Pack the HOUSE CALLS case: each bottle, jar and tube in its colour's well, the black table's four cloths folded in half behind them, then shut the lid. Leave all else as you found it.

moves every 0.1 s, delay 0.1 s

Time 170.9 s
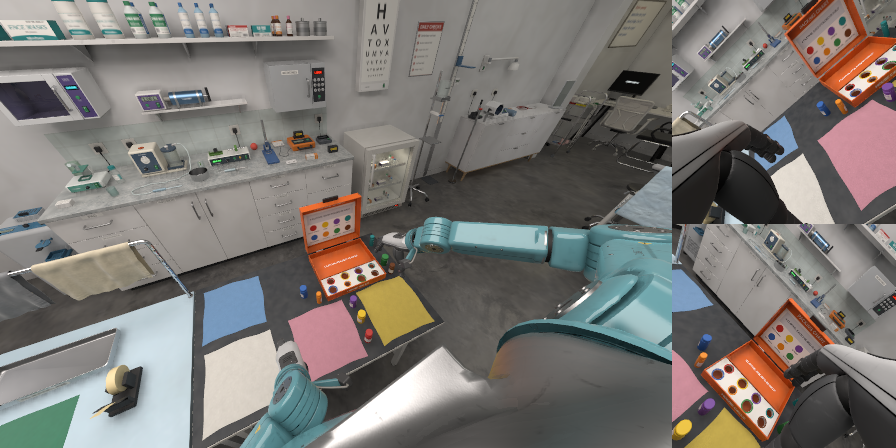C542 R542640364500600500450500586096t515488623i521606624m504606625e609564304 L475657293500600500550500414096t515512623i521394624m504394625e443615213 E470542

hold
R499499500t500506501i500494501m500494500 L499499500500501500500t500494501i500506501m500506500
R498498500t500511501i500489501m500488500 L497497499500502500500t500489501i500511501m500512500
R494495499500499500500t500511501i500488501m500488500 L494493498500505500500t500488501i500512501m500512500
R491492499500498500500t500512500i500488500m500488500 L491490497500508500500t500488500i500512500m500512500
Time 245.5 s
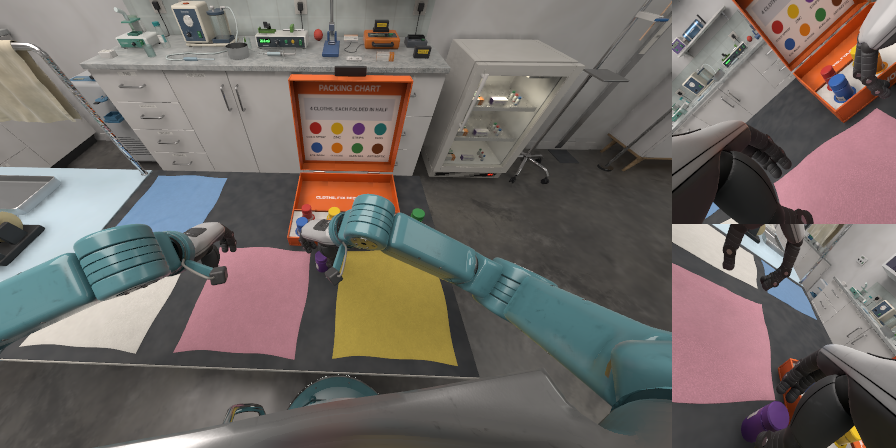C552 R490616317500600500424500566046t515517624i521578625m504578626e575593286 L441605308500600501507501400050t515486624i521421625m504421625e378570250 E492552

R500500500
hold
Rt500503500i500497500m500497500
Rt500505500i500495500m500494500
Ri500495500
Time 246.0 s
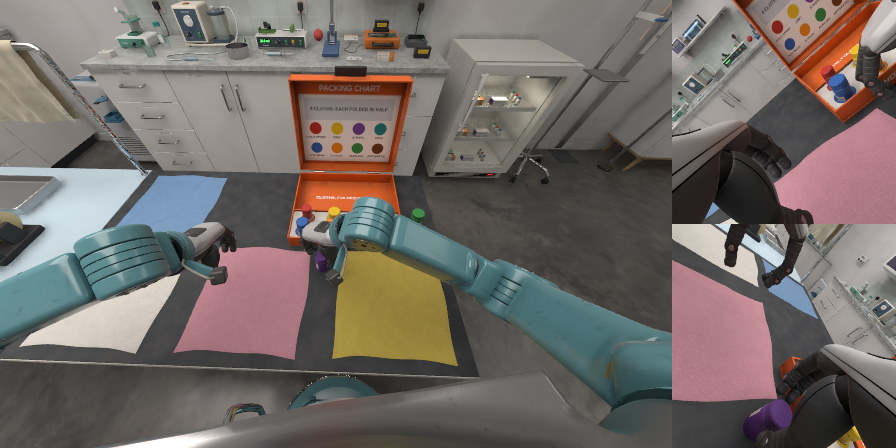C552 R490616317500600500424500566043t515517625i521576625m504576626e575594286 L441605308500600501507501400050t515486624i521421625m504421625e378570250 E492552

Rt500505500i500495500m500494500
Rt500504500i500495500m500494500
Rt500504500i500495500m500494500
Rt500505500i500495500m500494500
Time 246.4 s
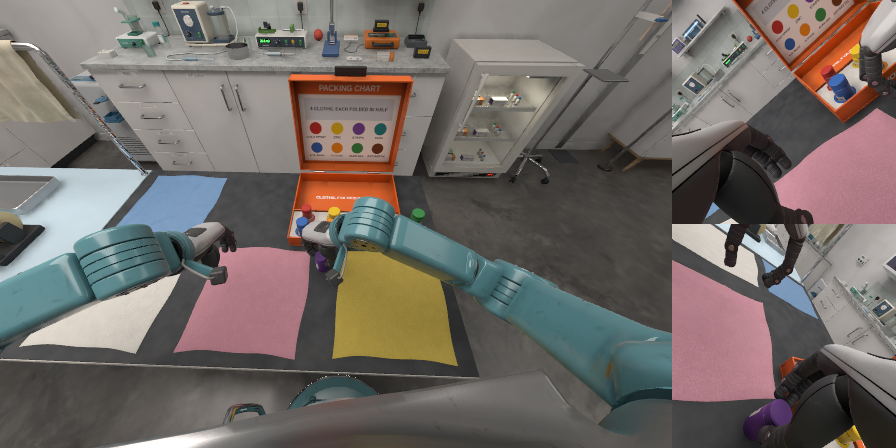C552 R490616317500600500424500566030t515523625i521569625m504568626e575594286 L441605308500600501507501400050t515486624i521421625m504421625e378570250 E492552

Rt500505500i500495500m500494500
Rt500501500i500495500m500497500
Ri500497500m500500499
Rt500507498i500498499m500497498
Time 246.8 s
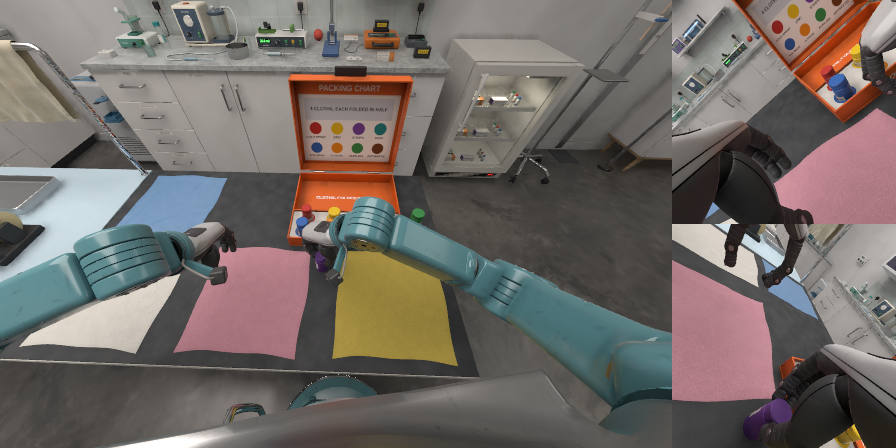C552 R490616317500600500424500566025t515524625i521564626m504564626e575594286 L441605308500600501507501400050t515486624i521421625m504421625e378570250 E492552

Rt501513497i500496498m500496498
Ri500495498
hold
hold
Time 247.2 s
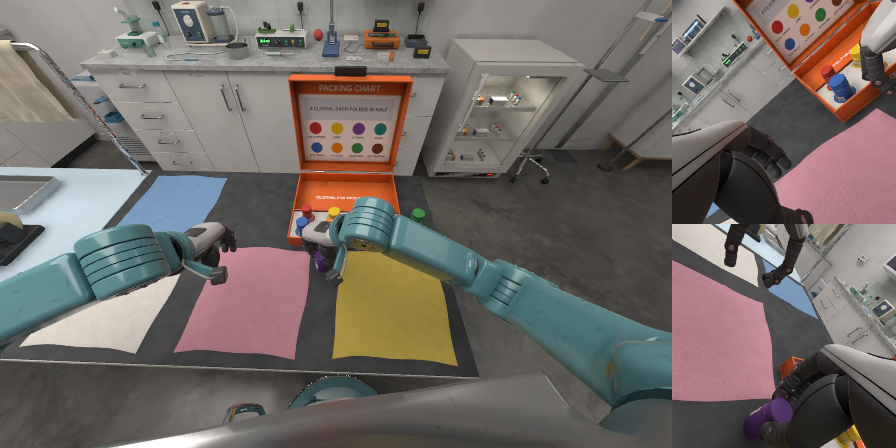C552 R490616317500600500424500566023t515526624i521564625m504564625e575594286 L441605308500600501507501400050t515486624i521421625m504421625e378570250 E492552

R500496500
R500491500
R499483500
R500475500
R500465500
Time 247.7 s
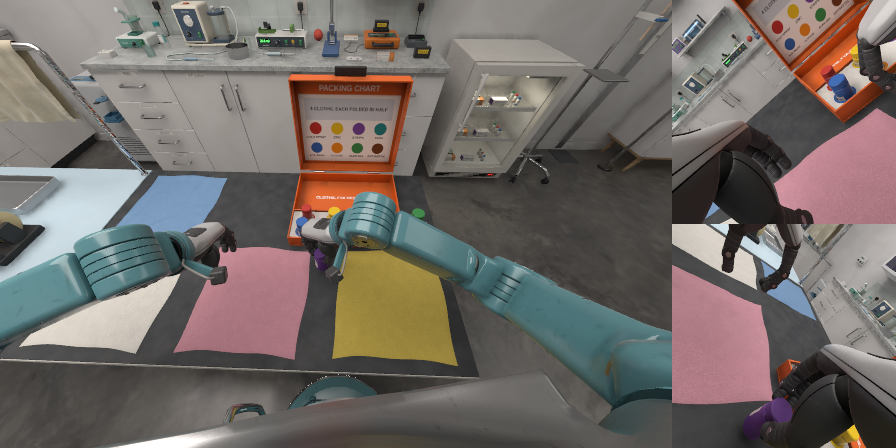C552 R490613317500600500424500565023t515526624i521564625m504564625e574593288 L441605308500600501507501400050t515486624i521421625m504421625e378570250 E492552

R501460501
R507466508500501500500
R513477517
R521488527500502500500
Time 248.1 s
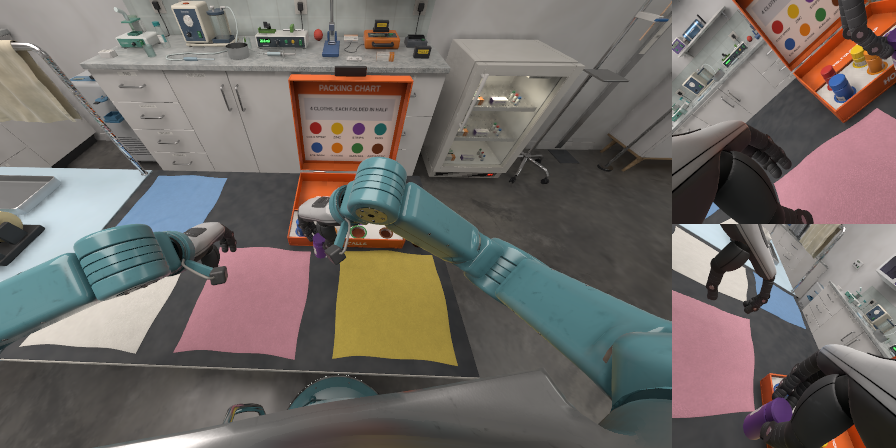C552 R491598318499600500425499566022t515526624i521564625m504564625e572587294 L441605308500600501507501400050t515486624i521421625m504421625e378570250 E492552

R526496533500503500500
R528499536500503500500
R529500536500503500500t501511497i499493498
R529500536501503500500t501513497m501495499
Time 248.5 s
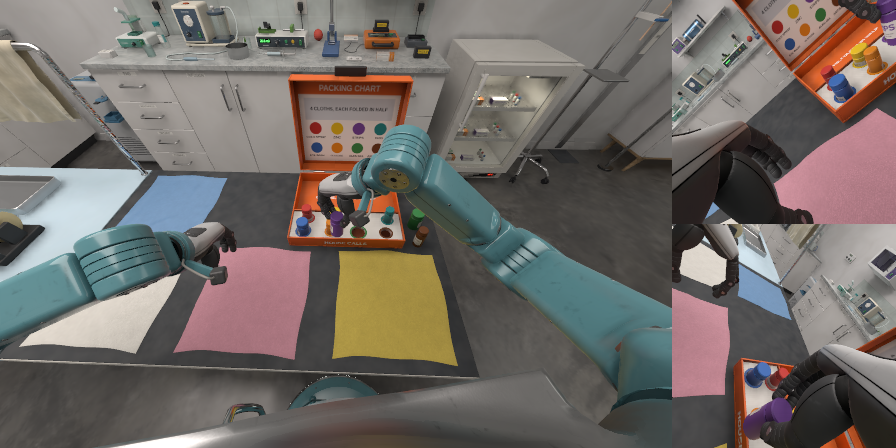C552 R501595331499600500427500568022t515526624i521564625m504564625e578583295 L441605308500600501507501400050t515486624i521421625m504421625e378570250 E492552

R528501535501503500500t501514497i499492498
R525505531m501494498
R521510526500502499500
R513518516
